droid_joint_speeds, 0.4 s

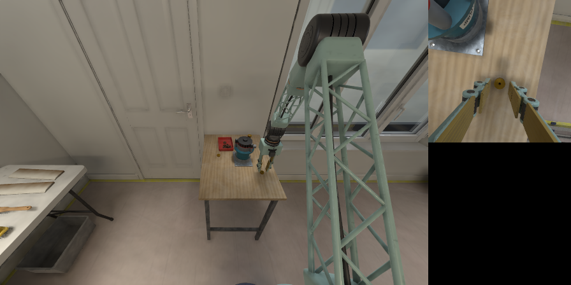R joints 11 49 108 0 23 -11, 764 -142 55, 0 0 -100, 0 -100 0, 44. Torso joints 147. Base. Camera 66 210 830, 79 0 -61, 0 -100 0

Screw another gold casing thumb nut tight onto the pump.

[0.00, 0.08, -0.01, 0.00, -0.07, 0.00, 0.75, 0.000, 0.000, 0.000, 0.000]
